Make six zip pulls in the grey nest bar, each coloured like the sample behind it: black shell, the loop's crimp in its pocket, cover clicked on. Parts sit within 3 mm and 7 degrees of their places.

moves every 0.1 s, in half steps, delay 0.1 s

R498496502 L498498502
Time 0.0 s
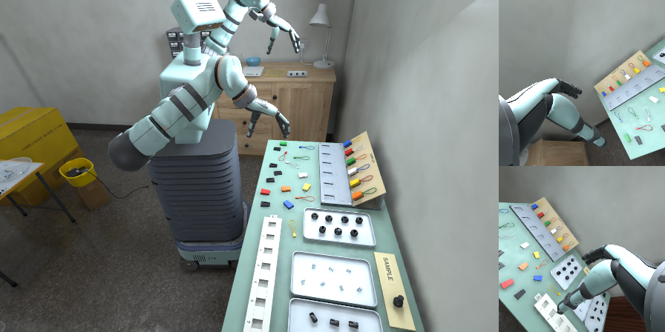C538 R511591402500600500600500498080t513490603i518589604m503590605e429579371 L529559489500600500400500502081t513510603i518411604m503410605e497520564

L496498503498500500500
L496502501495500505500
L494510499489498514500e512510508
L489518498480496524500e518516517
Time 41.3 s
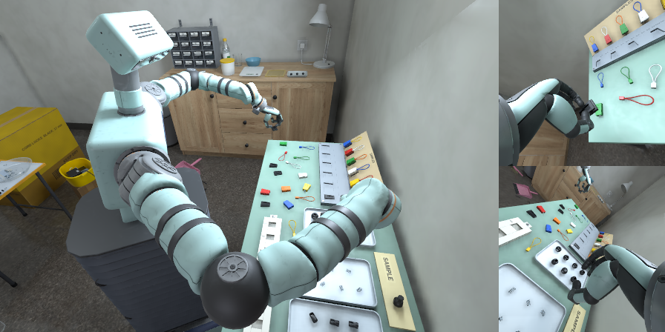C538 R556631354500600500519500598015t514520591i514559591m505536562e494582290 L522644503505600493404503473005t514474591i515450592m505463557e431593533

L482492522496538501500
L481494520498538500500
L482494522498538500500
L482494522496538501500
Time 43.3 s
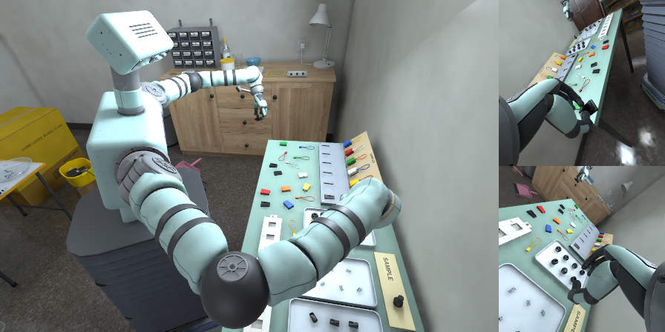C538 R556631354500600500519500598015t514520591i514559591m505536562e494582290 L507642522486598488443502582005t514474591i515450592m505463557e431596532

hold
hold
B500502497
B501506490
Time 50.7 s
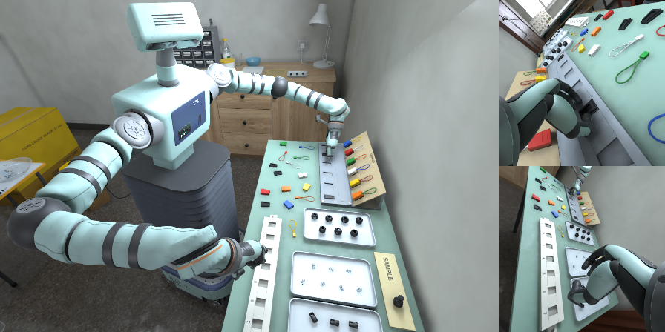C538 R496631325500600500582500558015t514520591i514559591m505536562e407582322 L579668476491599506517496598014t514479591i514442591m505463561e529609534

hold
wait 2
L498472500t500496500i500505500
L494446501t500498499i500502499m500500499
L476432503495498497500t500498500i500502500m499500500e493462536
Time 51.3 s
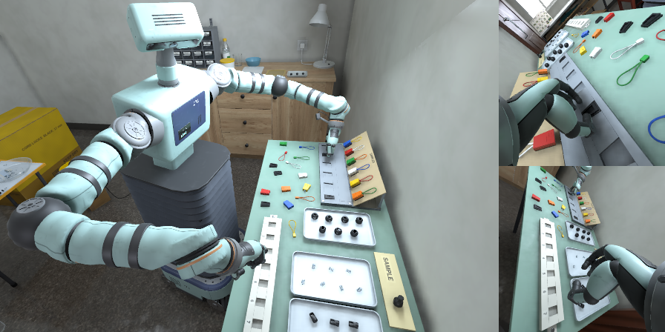C538 R496631325500600500582500558015t514520591i514559591m505536562e407582322 L579664476492599506517496598012t514478591i514443592m505463562e530608535

L454430505491498496500t500501500i500501500m499500500
L424452509489498496500t500499500i500503500m500500498
L402480511489496496500t500499500i500500501m501500500
L398498510489496496500t500498499i500502499m501500500
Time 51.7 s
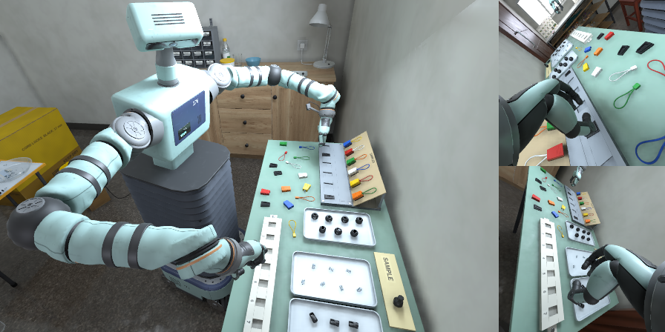C538 R496631325500600500582500558015t514520591i514559591m505536562e407582322 L567653477495600500515501599010t514477590i515445591m505464561e525600548

L404508508489498498500t500499500i500501500m500500502
L428522506491498498500i500502499m500500501
L456534504494498499500t500499500i500503500m500500498
L478536504496498499500i500500501m500499500
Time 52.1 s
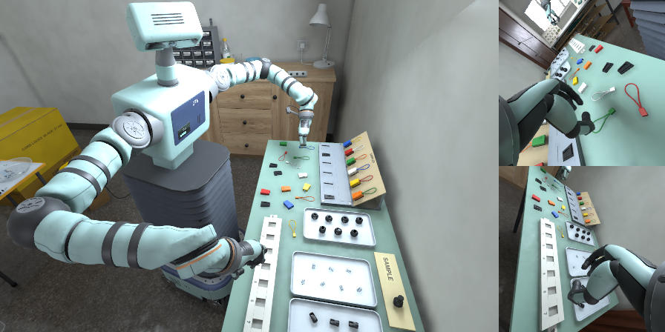C538 R496631325500600500582500558015t514520591i514559591m505536562e407582322 L550656478499600494513507599008t514476590i515446591m505464562e514596560

L492528502m500500501
L498514500498500500500i500498500
Lt500501501
hold
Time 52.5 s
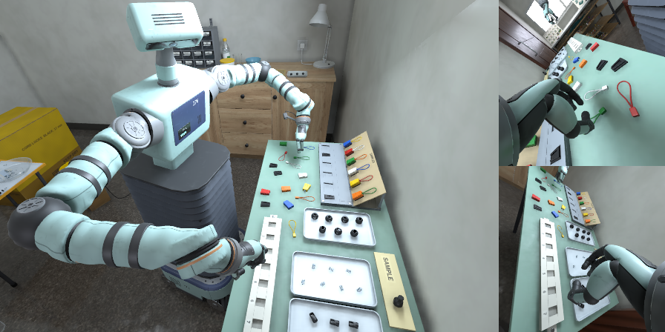C538 R496631325500600500582500558015t514520591i514559591m505536562e407582322 L548661478499600492512509599008t514475590i515446592m505464563e513599561

hold
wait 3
L490510500e502500500
L482522499
L485526499
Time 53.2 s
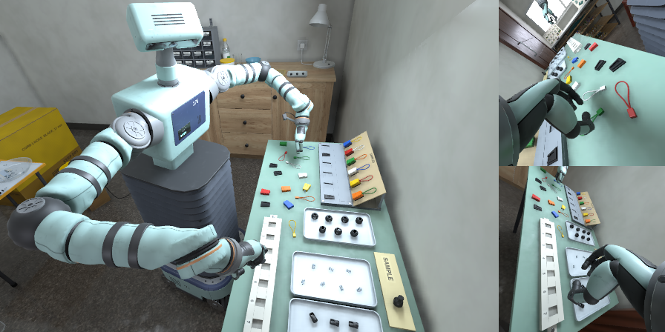C538 R496631325500600500582500558015t514520591i514559591m505536562e407582322 L547663478499600492512509599009t514476591i515445592m505464563e513599561

L490526500500498500500
L492524502
L496518503
L498512502
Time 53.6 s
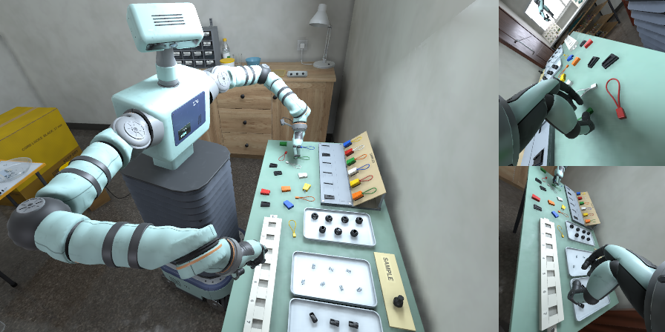C538 R496631325500600500582500558015t514520591i514559591m505536562e407582322 L545669478499600492511508599009t514476591i515445592m505464563e512602561

L498508500
hold
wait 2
Lt500495500i500505500
hold
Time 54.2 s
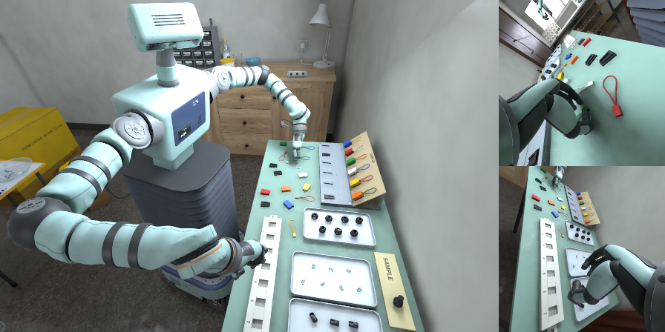C538 R496631325500600500582500558015t514520591i514559591m505536562e407582322 L545671478499600492511508599009t514476591i515445592m505464563e512604561

Li500505500
Li500505500
Li500505500
Lt500498500i501505500
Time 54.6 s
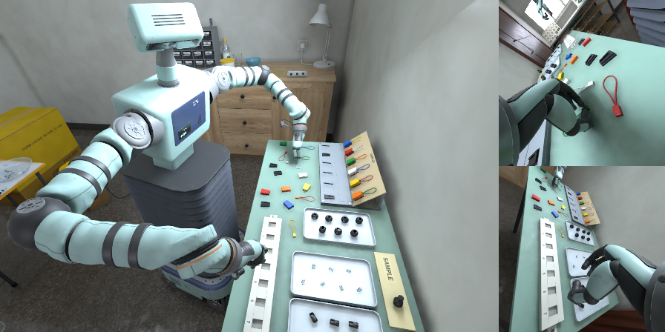C538 R496631325500600500582500558015t514520591i514559591m505536562e407582322 L545671478499600492511508599001t514471591i515451592m506464563e512604561

Lt500501500i500501500
Lt500499499i500501499m500500499
Lm500500498
Lt500497499i500503499
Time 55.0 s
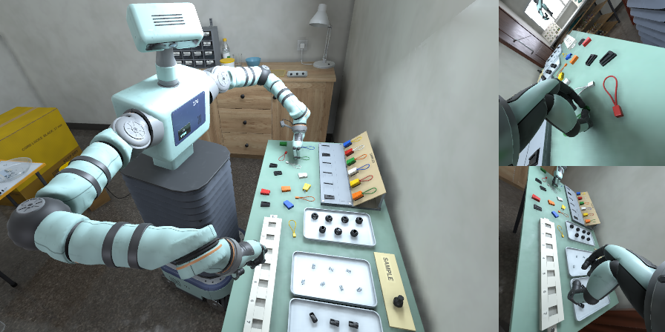C538 R496631325500600500582500558015t514520591i514559591m505536562e407582322 L545671478499600492511508599000t514471591i515453592m506464562e512604561

Lm500500498
Lm500500498
Lt501498499
L500486500
L500464500499500504500
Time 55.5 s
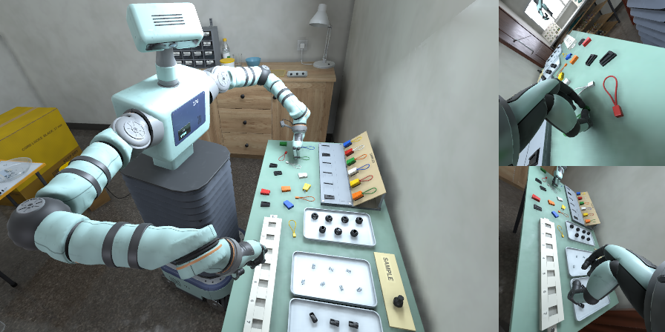C538 R496631325500600500582500558015t514520591i514559591m505536562e407582322 L545671478499600492511508599000t515471591i515454592m506464559e512604561

L500440498501500506500
L501418494505500505500
L508424470507502505500
L522452437507502503500
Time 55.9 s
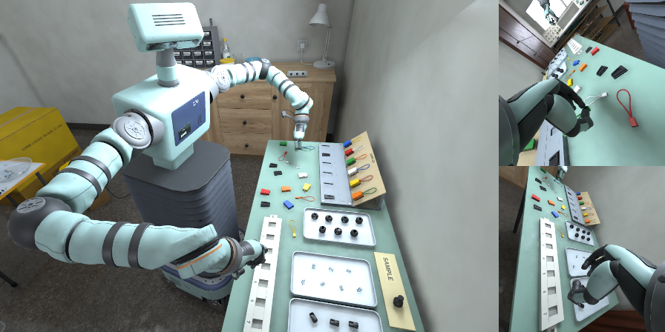C538 R496631325500600500582500558015t514520591i514559591m505536562e407582322 L546657477495600494511506599000t515471591i515454592m506464559e513597561

L530476413508502500500
L532488404508502498500
L532492402508502498500
L530494404508502498500
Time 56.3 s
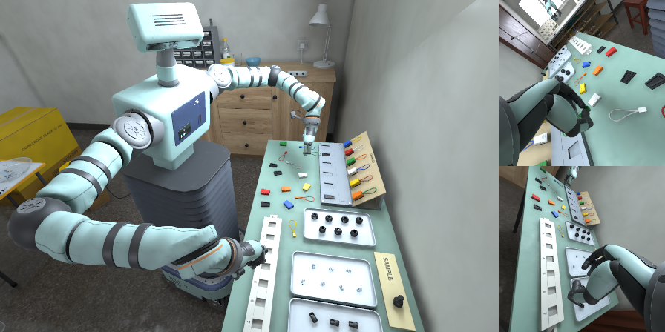C538 R496631325500600500582500558015t514520591i514559591m505536562e407582322 L552652458494600500513500599000t515471591i515454592m506464559e525601547

L530496404507502497500
L530498404507502497500
L530500404507502497500
L530500404507502497500
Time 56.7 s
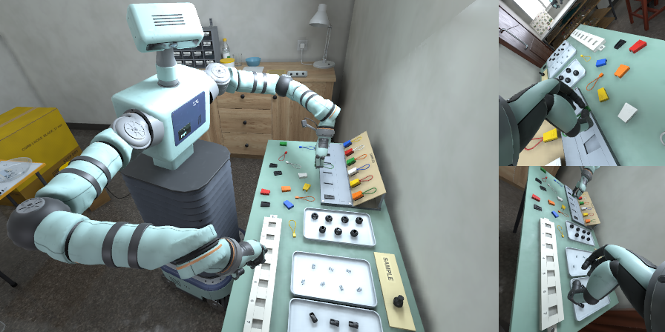C538 R496631325500600500582500558015t514520591i514559591m505536562e407582322 L560652436495600507515493599000t515471591i515454592m506464559e535604524

L531500406507502495500
L528504413506502491500
L521512431504502487500
L513524453501502484500
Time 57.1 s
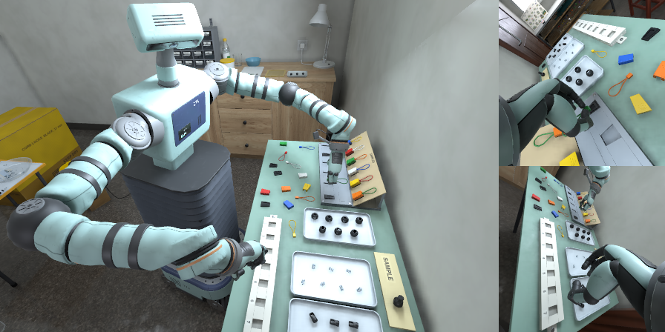C538 R496631324500600500582500558015t514520591i514559591m505536562e407582322 L566653416499599514517487598000t515471591i515454592m506464559e538603499

L508530476501502482500
L501528494498500480500
L496518501497500482500
L496506503
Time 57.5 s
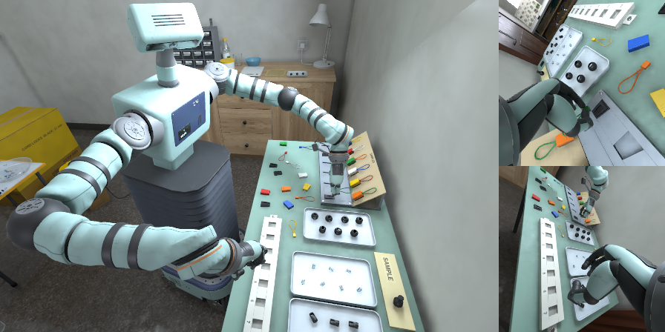C538 R496631325500600500582500558015t514520591i514559591m505536562e407582322 L568659411513598514516484598000t515471591i515454592m506464559e536606492

hold
hold
hold
hold
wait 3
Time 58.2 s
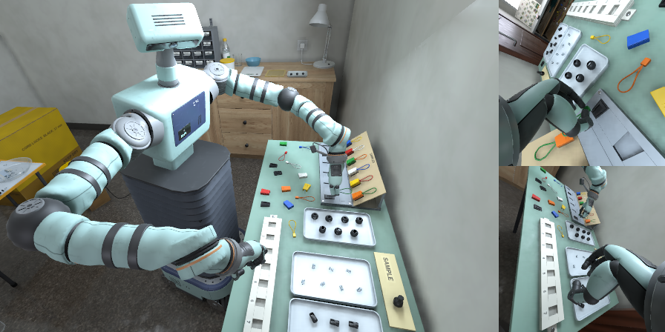C538 R496631325500600500582500558015t514520591i514559591m505536562e407582322 L568660411515598513515485598000t515471591i515454592m506464559e536606493

hold
L501498506
hold
hold
hold
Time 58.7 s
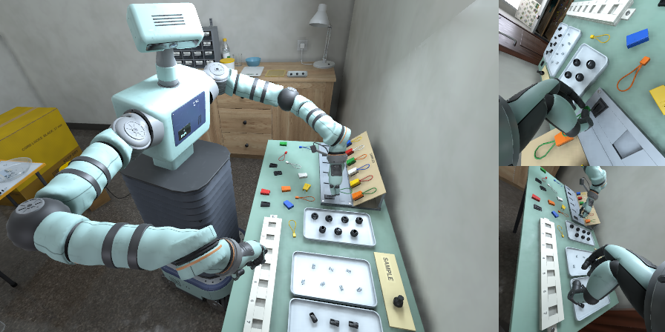C538 R496631325500600500582500558015t514520591i514559591m505536562e407582322 L568660412515598513515485598000t515471591i515454592m506464559e536607494

L493504503501498504500
L489512506501498506500
L491516506502500508500
L493514505500500508500
L494512503
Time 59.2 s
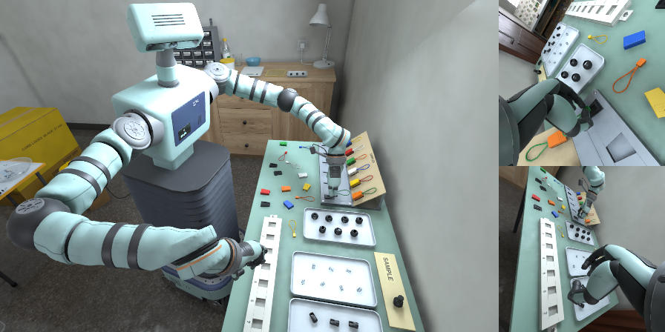C538 R496631324500600500582500558015t514520591i514559591m505536562e407582322 L567663412511598514515484598000t515471591i515454592m506464559e536608493

L496510503e498500490
L498506502
L498502502
hold
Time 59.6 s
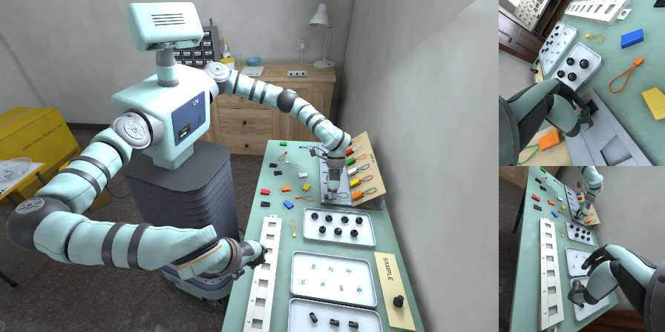C538 R496631324501600500582500558015t514520591i514559591m505536562e407582322 L566666412509599514516485598000t515471591i515454592m506464559e535608493

L498498502
L496498501
L496498501498500502500
L499498504492500510500
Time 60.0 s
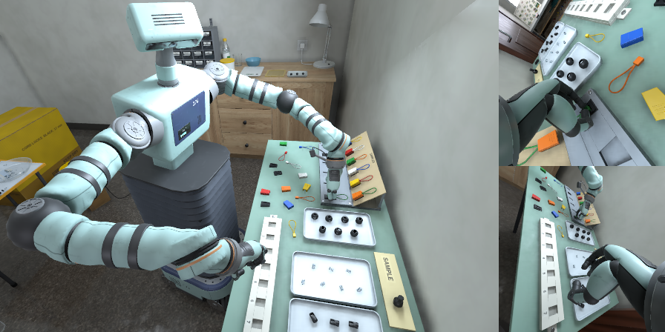C538 R496631324500600500582500558015t514520591i514559591m505536562e407582322 L566666412509599514516485598000t515471591i515454592m506464559e535609493

L501498506485502515500
L501500506481502518500
L501500506483502518500
L501500506490502512500
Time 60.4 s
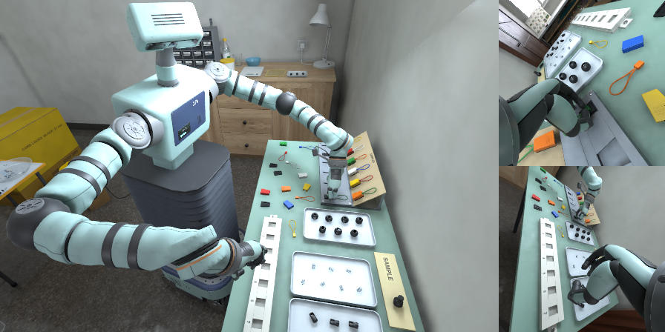C538 R496631324500600500582500558015t514520591i514559591m505536562e407582322 L566666412499600504517496598000t515471591i515454592m506464559e534612493

hold
hold
hold
Lt499499500
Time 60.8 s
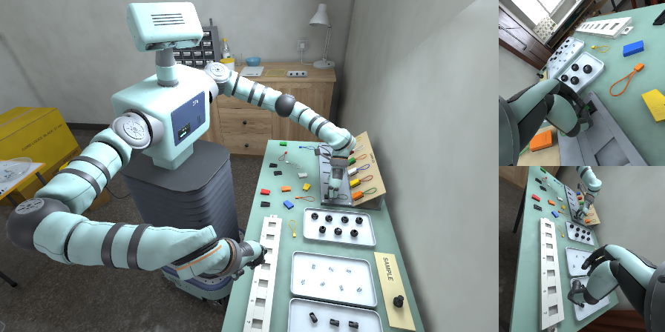C538 R496631324500600500582500558015t514520591i514559591m505536562e407582322 L566667412493600500518501598000t515471591i515454592m506464559e534613493

L498496502t500499500i500501500
Lt500501500i500499500
Lt500502500i500498500
Lt500503500i500497500
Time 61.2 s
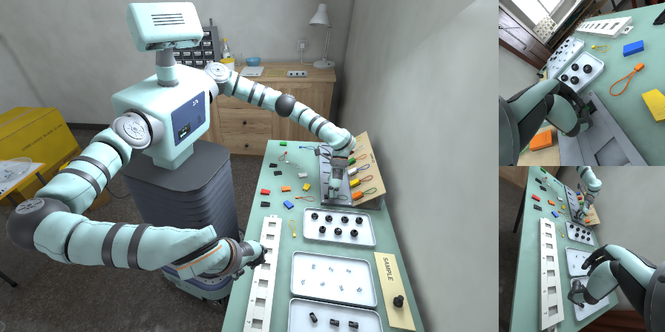C538 R496631325500600500582500558015t514520591i514559591m505536562e407582322 L566667412493600500518501598000t515471591i515453593m506464559e534613493

Lt500505500i499493500m500500501
Lt500503500m500500502
Lt500501500i500496499
Li500499499m500500502
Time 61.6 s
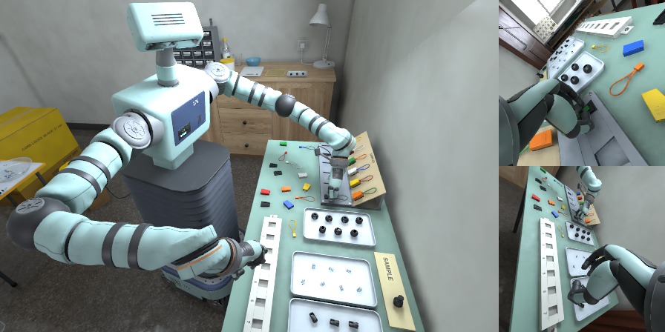C538 R496631325500600500582500558015t514520591i514559591m505536562e407582322 L566667412493600500518501598007t515475591i515447592m506464560e534613493

hold
hold
L498474502t499505500i499495500
L494448503i499494500
L474434501498500498500
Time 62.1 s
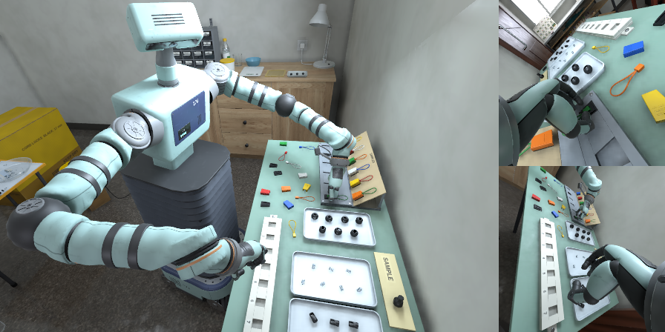C538 R496631324500600500582500558015t514520591i514559591m505536562e407582322 L566665412493600500518501598009t515476591i515445592m506464562e534612493

L451434499t500502500i500498500
L425454500500498498500
L402478499500498498500
L394492498498500498500
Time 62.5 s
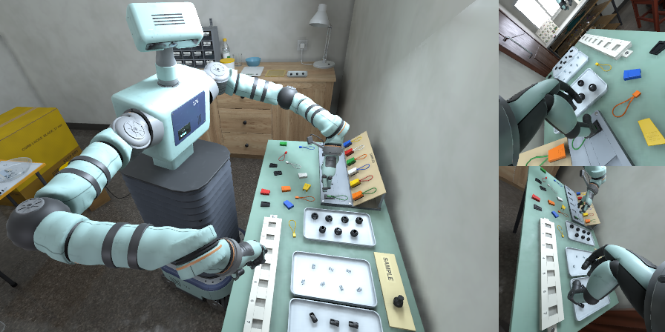C538 R496631325500600500582500558015t514520591i514559591m505536562e407582322 L556653412495600499517501598015t514480591i514441592m506464562e536608502

L391498497498500498500
L393498496500500498500
L394500498500500498500
L398502497
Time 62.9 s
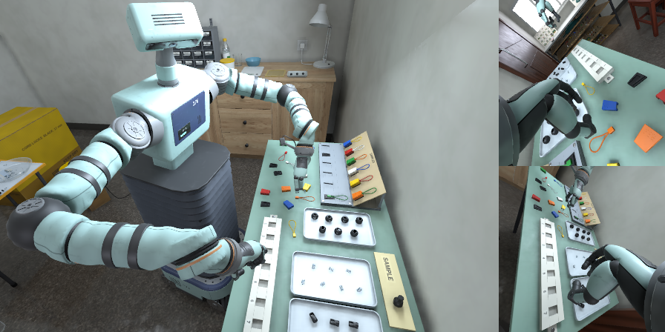C538 R496631325500600500582500558015t514520591i514559591m505536562e407582322 L533652410498600499517502599015t514480591i514441592m506464562e536608507

L408506497498500500500
L431518499498500498500
L453528501
L476530501
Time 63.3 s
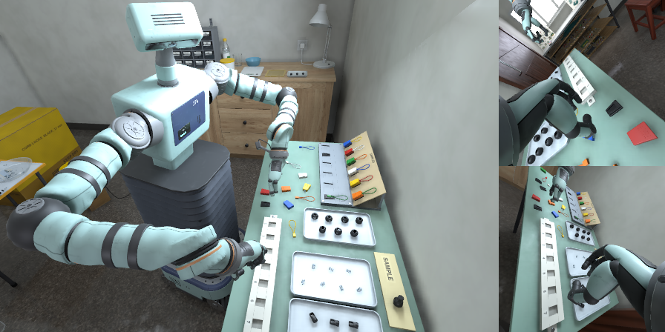C538 R496631324500600500582500558015t514520591i514559591m505536562e407582322 L514655410500600498516502599015t514480591i514441592m506464562e535611505

L494524501
L498514502
hold
hold
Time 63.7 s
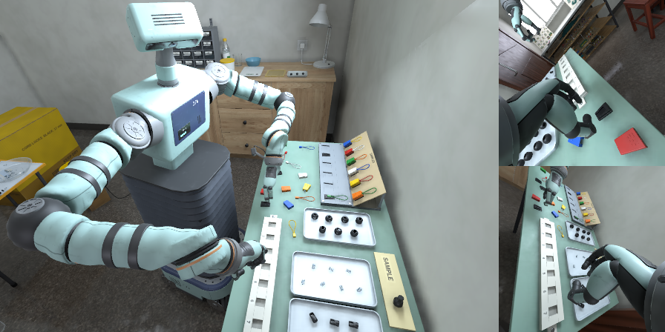C538 R496631325500600500582500558015t514520591i514559591m505536562e407582322 L511660409499600498517503599015t514480591i514441592m506464562e533616505

hold
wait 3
L493510503
L484522503500498500500
L484528501
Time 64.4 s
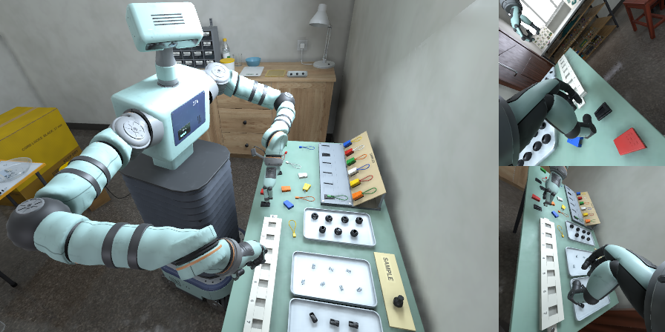C538 R496631324500600500582500558015t514520591i514559591m505536562e407582322 L510662409499600498517503599015t514480591i514441592m506464562e533616505

L490526502
L494524501
L496520503
L498512502
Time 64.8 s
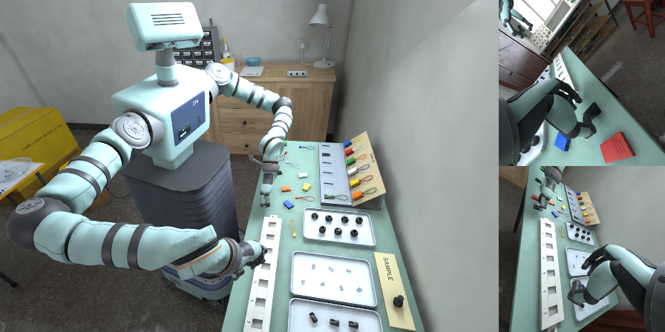C538 R496631324500600500582500558015t514520591i514559591m505536562e407582322 L508668409499600498516502599015t514480591i514441592m506464562e531621504

L500506502
L500502502
hold
hold
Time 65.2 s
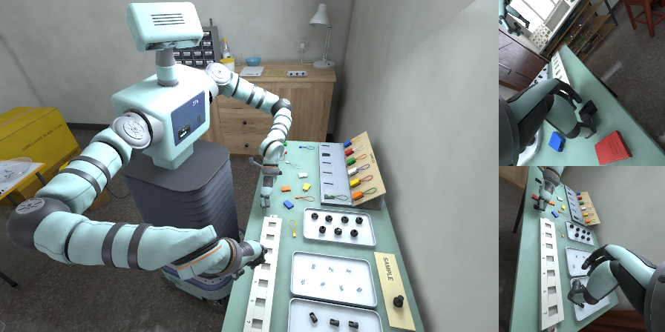C538 R496631325500600500582500558015t514520591i514559591m505536562e407582322 L508670409499600498516502599015t514480591i514441592m506464562e530622504

Lt500497500i500503500
Lt500495500i500505500
Li500505500
Li501505500
Li501505500
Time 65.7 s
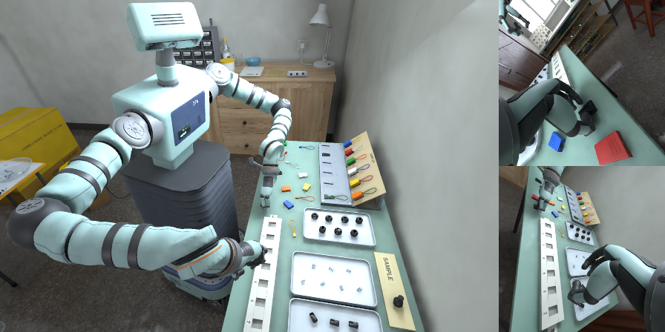C538 R496631325500600500582500558015t514520591i514559591m505536562e407582322 L508670409499600498516502599010t514476591i514445592m506464562e530622504

Lt501499500i501505500
Lt500498500i500505500
Lt500497500i500505500
Lt500500499i500501499
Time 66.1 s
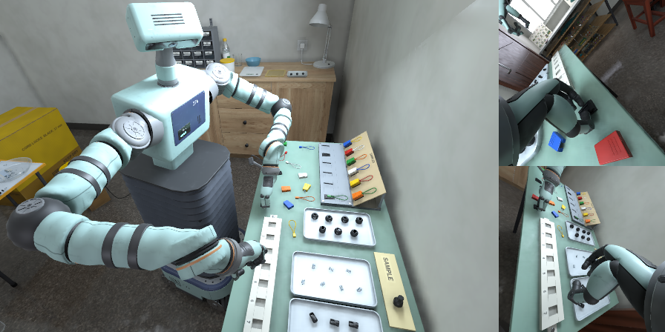C538 R496631325500600500582500558015t514520591i514559591m505536562e407582322 L508670409499600498516502599005t515475591i515450592m506464562e530622504

Lt500499498i500502498m500500498
Lm500500497
Lt501496499i501503499
Lm500500497
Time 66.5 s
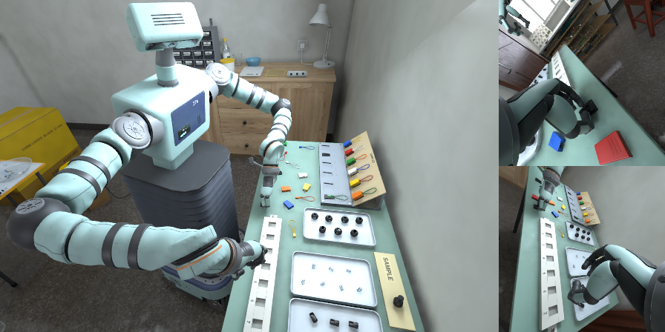C538 R496631324500600500582500558015t514520591i514559591m505536562e407582322 L508670409499600498516502599005t514475590i515451591m506464560e530622504

Lt500497499
hold
L498494502
L498474502
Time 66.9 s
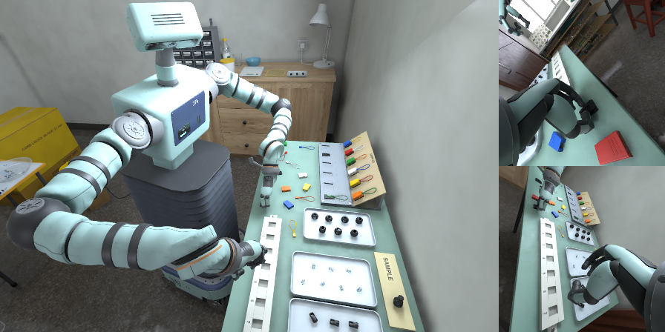C538 R496631324500600500582500558015t514520591i514559591m505536562e407582322 L508670409499600498516502599005t515475590i516451592m506464557e530622504

L501450504
L507428507500500502500
L519418513501500504500
L548438529501502506500
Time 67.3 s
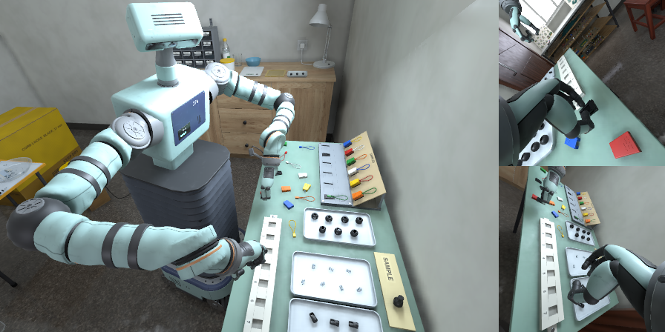C538 R496631324501600500582500558015t514520591i514559591m505536562e407582322 L510658410499600498516502599005t515475590i516451592m506464557e533616504

L576470544501502506500
L589486552501500506500
L592494554501500506500
L591496552501502506500
